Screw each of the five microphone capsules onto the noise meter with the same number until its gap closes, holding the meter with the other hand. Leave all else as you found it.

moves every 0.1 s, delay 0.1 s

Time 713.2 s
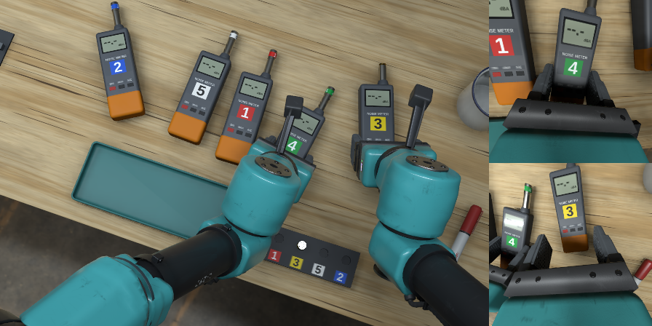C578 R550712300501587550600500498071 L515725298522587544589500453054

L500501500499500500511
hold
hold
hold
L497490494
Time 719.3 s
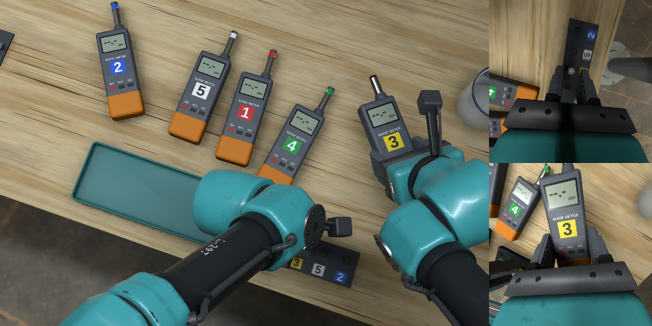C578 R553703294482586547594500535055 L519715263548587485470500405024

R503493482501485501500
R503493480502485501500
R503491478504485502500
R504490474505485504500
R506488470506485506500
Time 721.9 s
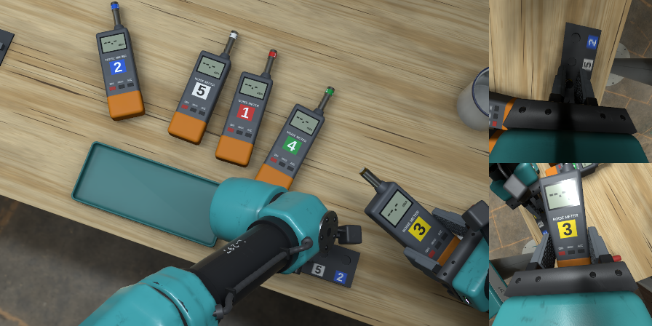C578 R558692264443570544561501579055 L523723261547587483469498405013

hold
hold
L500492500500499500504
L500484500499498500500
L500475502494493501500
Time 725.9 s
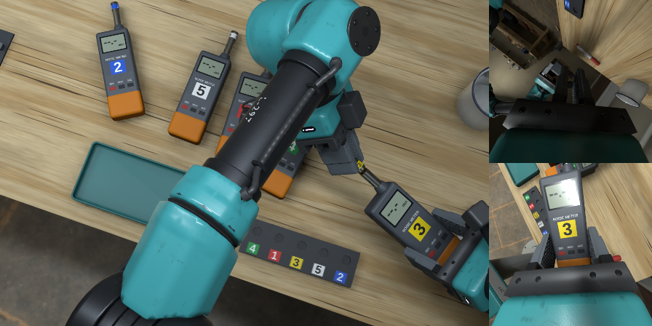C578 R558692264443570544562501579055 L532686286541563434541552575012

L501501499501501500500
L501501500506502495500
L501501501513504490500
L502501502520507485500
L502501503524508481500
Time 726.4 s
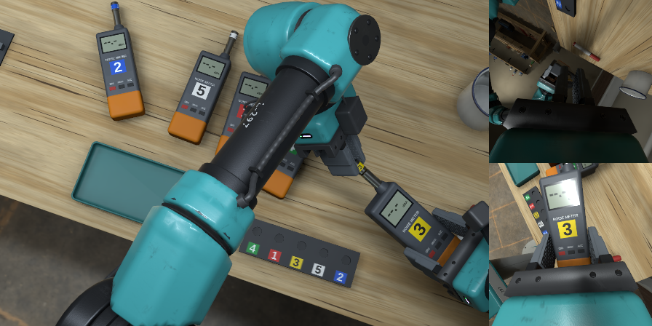C578 R558692264443569544561501579055 L533686286545567441549537579012

L502500503526509480500
L502500503526509480500
L502500503526509480500
L502499503526509480500
L502499502526509480500
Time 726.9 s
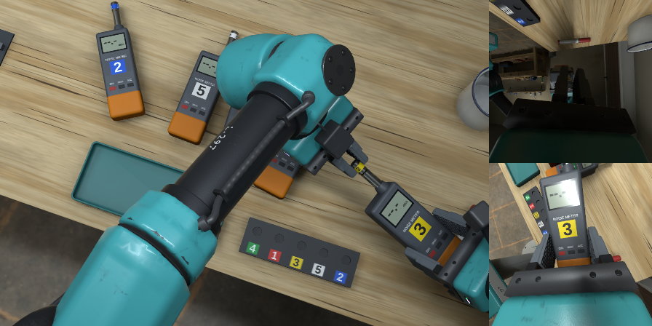C578 R558692264443569544561501579055 L534687287562570463564482574012

L502498502526509480500
L502497502526509480500
L502497502526509479500
L502497501526509480500
L502497501526509480500
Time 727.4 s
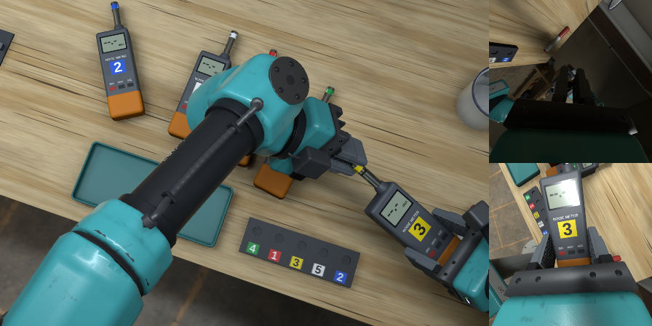C578 R558692264443569544561500579055 L536686288584552484554425537012

L502497500526509480500
L501497500526509480500
L501497500527509479500
L501497500527509479500
L501497499526509480500
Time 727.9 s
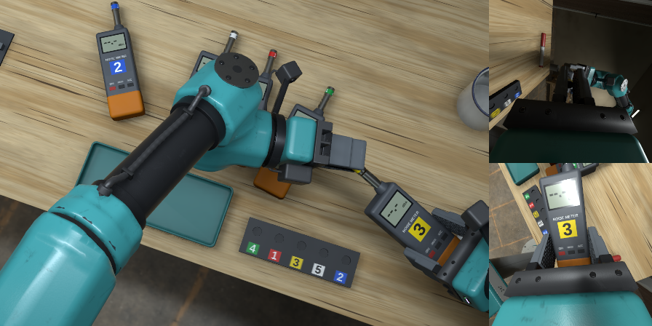C578 R558692264443570543561501579055 L536684289596524488522403487012

L500497498527509480500
L500497498527509480500
L500497498526509480500
L500498497526509480500
L499499497525509481500
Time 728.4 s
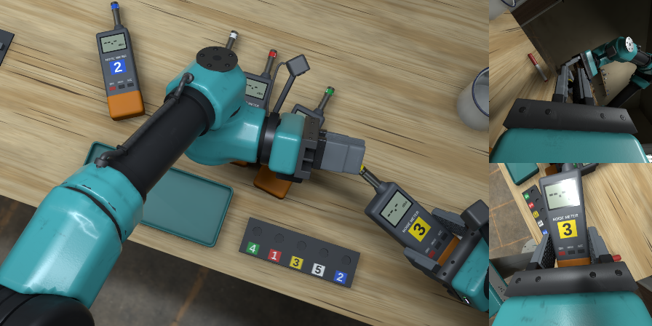C578 R558692264444570543561501579055 L536682288597494476481421442012

L500500498516506488500
L500501499
hold
hold
L500501500500500501515
hold
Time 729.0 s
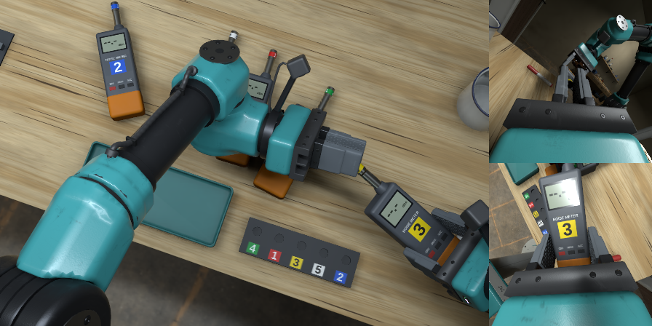C578 R558692264444570543561501579055 L536681287594485468466437430012

hold
hold
L500501500498500502500
L501502501485497514500
L501504501471494527500
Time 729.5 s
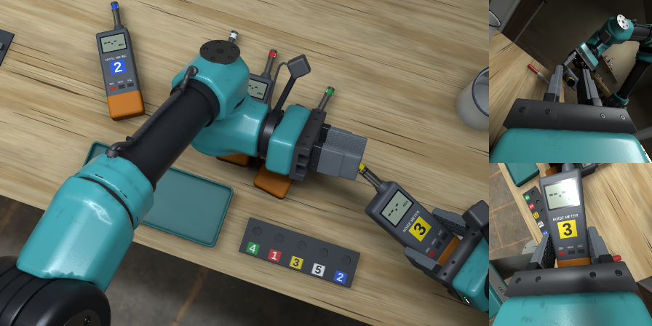C578 R558692264443569544562501579055 L536682287594486469467436430027

L501503500466493530500
L501504501467493529500
L500504501468493528500
L500503500467494527500
L499504499466494526500
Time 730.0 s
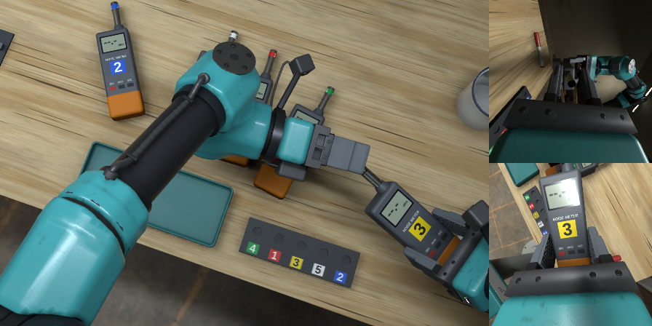C578 R558692264443570544561501579055 L537684288595521477516404479027

L500503498466493524500
L499502498465493524500
L499502498465494524500
L499502497463492524500
L499502497463491523500
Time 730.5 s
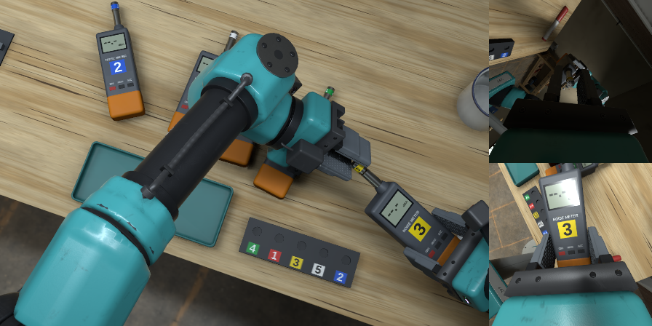C578 R558692264443570544561501579055 L536685287582545465556428541027

L499501497461491524500
L500501497459489524500
L500499497458487525500
L499499497457486525500
L500499497456485525500
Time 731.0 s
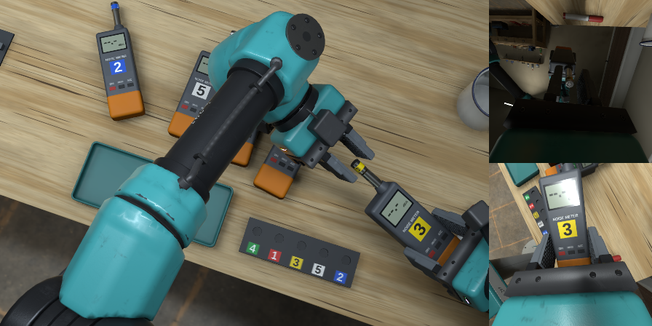C578 R558692264443570544562501579055 L535686285570546445560504580027

L500498498457484525500
L501498499457482526500
L501499500458481527500
L501499501457480529500
L501499501458479530500
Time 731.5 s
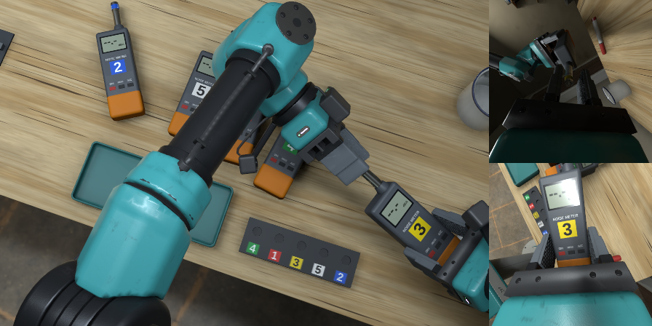C578 R558692264443570544561501579055 L536685285571530436514583554027

L501499501464481527500
L500499501480489515500
L500500500494497504500
hold
L500500500
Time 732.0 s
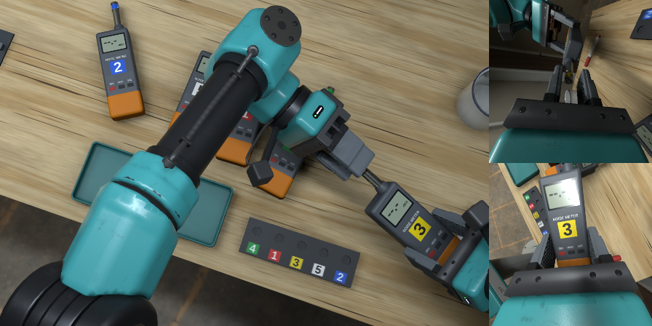C578 R558692264443570544561501579055 L536684285576525441472596505027

hold
L500499500
L501498500500500500481
hold
hold
hold
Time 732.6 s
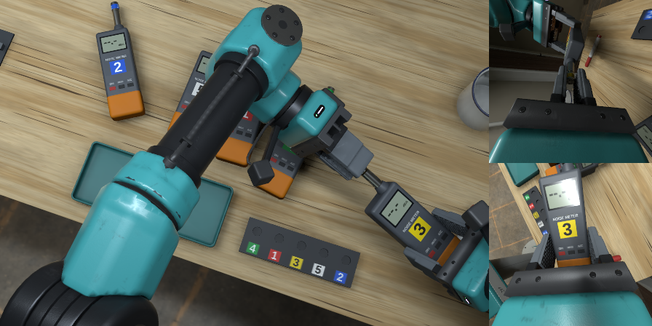C578 R558692264443570544561501579055 L536684285576525440472596505015

hold
hold
L500500500505502496496
L500500500520507485500
L500500500534512474500
L500500500540514469500
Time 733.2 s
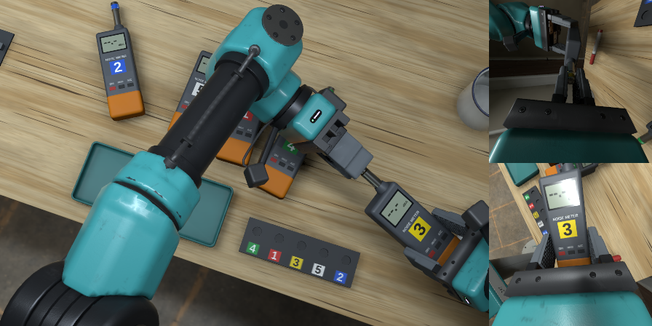C578 R558692264443570544561501579055 L536684285576526440488596526012

L500500500540513468500
L500500500540513468500
L500500500540514469500
L500500500540514469500
L500500500541514468500
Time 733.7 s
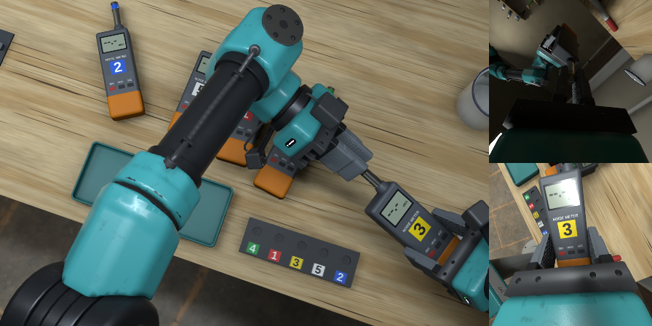C578 R558692264443570544561501579055 L536684285576526440542550575012

L500500500541513469500
L500500500541513469500
L500500500540514469500
L500501501540514468500
L500500501540514468500
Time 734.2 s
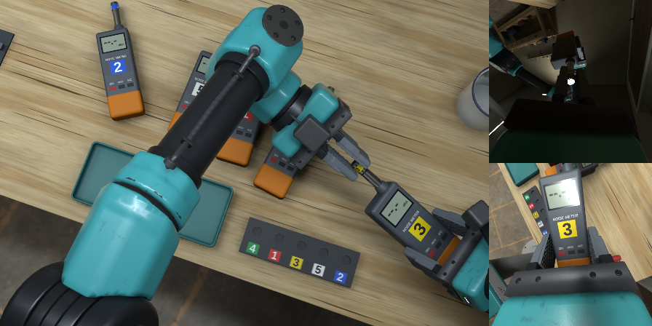C578 R558692264443570544562501579055 L536684285576526440563449558012

L500500500541513468500
L500500500541513469500
L500500500541513469500
L500500501540514469500
L500500500540514468500
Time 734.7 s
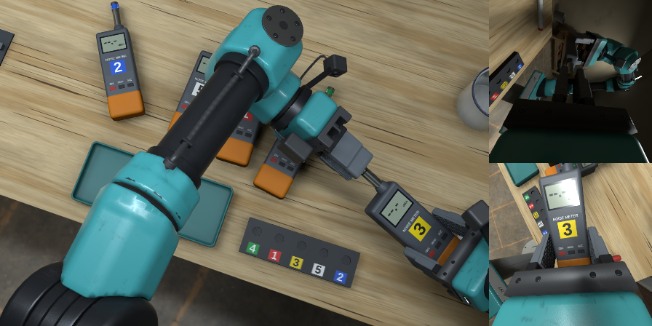C578 R558692264443570544562501579055 L536684285576526441522404486012

L500500500541514468500
L500499500540513469500
L500500500541514468500
L500500500540514468500
L500500501541514468500
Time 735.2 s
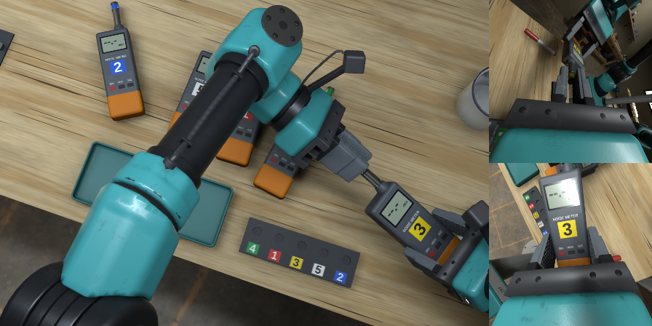C578 R558692264443570544561501579055 L536684285576526440460447426012

L500500501540513469500
L500500500541513469500
L500500500541513469500
L500500500541514468500
L500500500541514468500
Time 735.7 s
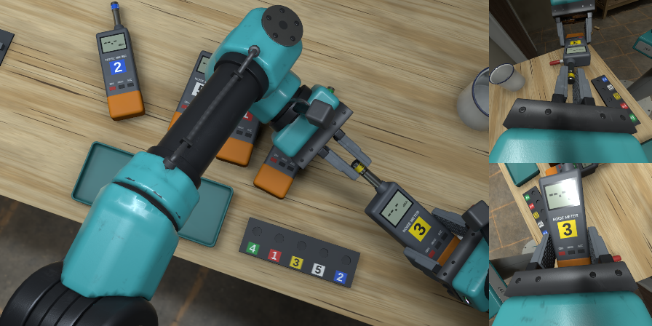C578 R558692264443569544561501579055 L536684285576526440435539434012

L500500500539513470500
L500500500527509479500
L500500501510503492500
hold
hold
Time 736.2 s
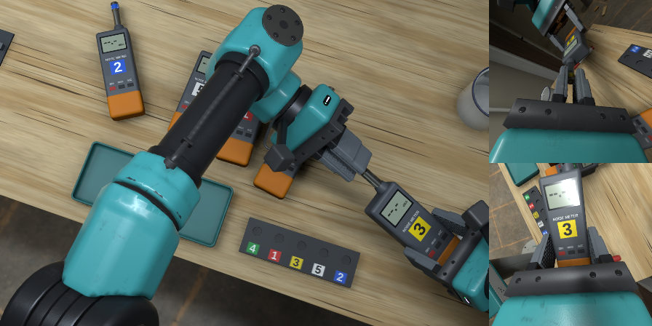C578 R558692264443570544561500579055 L536684285576526440450582473012

L500500500500500500510
L500500500500500500507
hold
hold
L500500500499499501500
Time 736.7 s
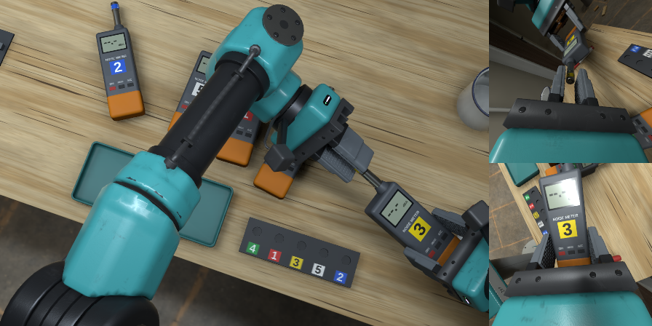C578 R558692264443570544562501579055 L536684285576526440450582473019

L500500500486495510500
L500500500470490523500
L500500500462487530500
L500499500460486531500
L500500500459486532500
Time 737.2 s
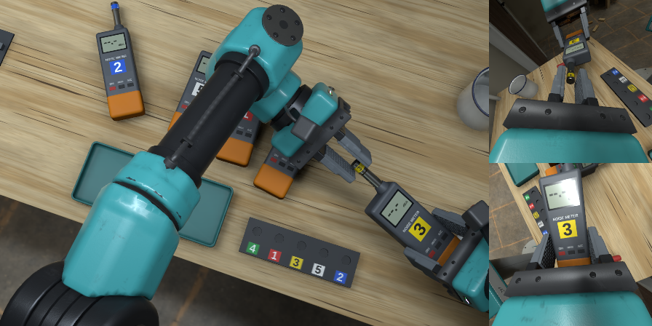C578 R558692264443570544561501579055 L536684285576526440436541435019

L500500500460486531500
L500500500459486532500
L500500500460486531500
L500500500459486531500
L500500500459486532500
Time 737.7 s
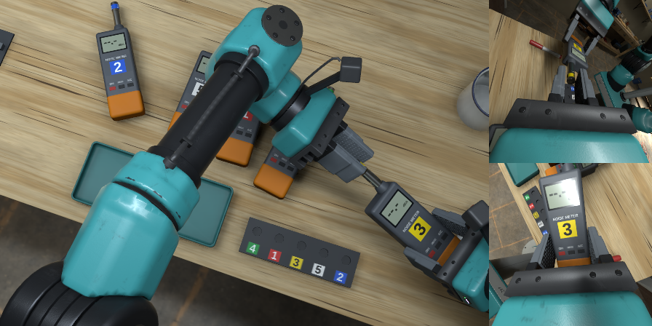C578 R558692264443570544561501579055 L536684285576526441459449425019

L500500500460486531500
L500500500460486531500
L500500500460487531500
L500500500459486532500
L500500500460486531500
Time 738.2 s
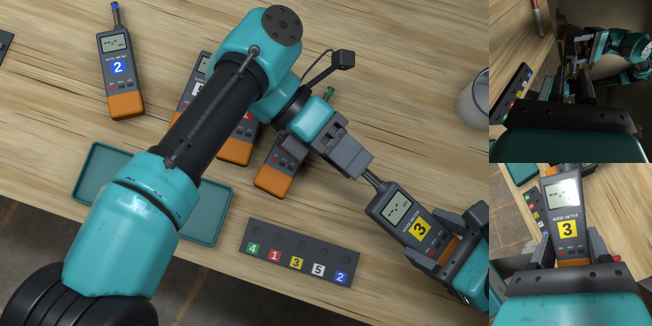C578 R558692264443570544561501579055 L536684285576526440519403482019

L500500500459486532500
L500500500460486531500
L500500500460486531500
L500500500459486531500
L500500500459486532500
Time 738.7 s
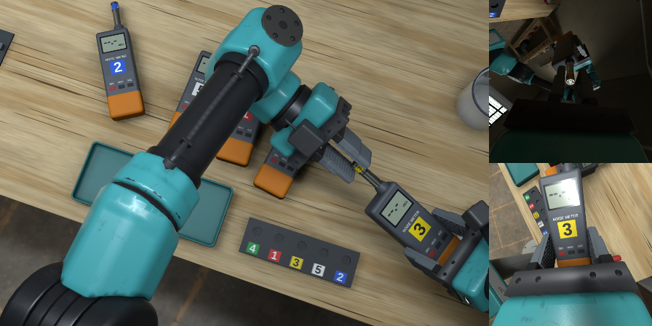C578 R558692264443570544561501579055 L536684285576526441563446557019

L500500500460486531500
L500500500460486531500
L500500500459486531500
L500500500460486531500
L500500500460486531500
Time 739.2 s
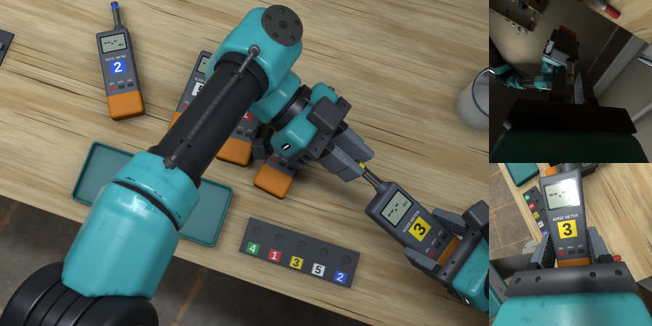C578 R558692264443570544561501579055 L536684285576526441549538579019

L500500500460486531500
L500500500459486532500
L500500500459486532500
L500500500459486531500
L500500500468489525500
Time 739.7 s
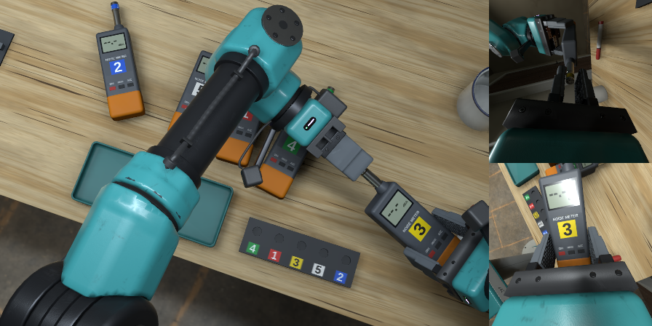C578 R558692264443570544561501579055 L536684285576526441496593536019

L500500500483494514500
hold
hold
L500500500500500500489
hold
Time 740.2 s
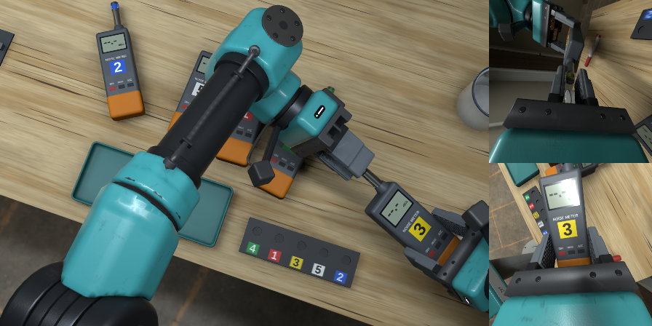C578 R558692264443570544561501579055 L536684285576526441472596506019

hold
hold
L500500500508503494500
L500500500524508481496
L500500500536513472500
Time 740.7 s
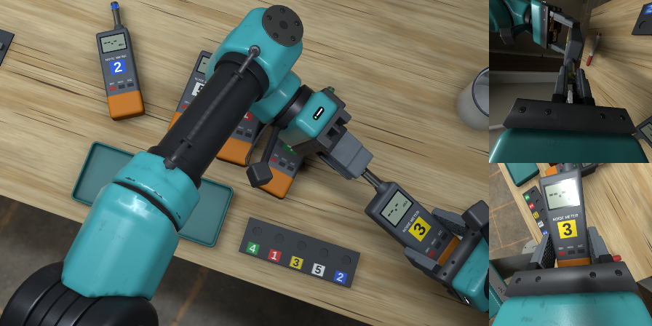C578 R558692264443570544561501579055 L536684285576526441479597516012

L500500500539514469500
L500500500539514469500
L500500500541514468500
L500500500541514468500
L500500500540513469500
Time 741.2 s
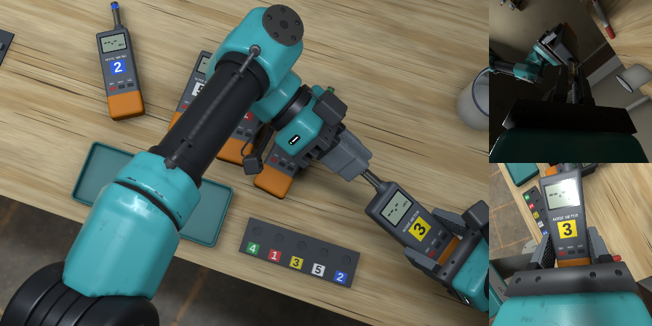C578 R558692264443570544562501579055 L536684285576526440540554574012

L500500500540513469500
L500500500541514468500
L500500501540514469500
L500500501540514469500
L500500500541513468500
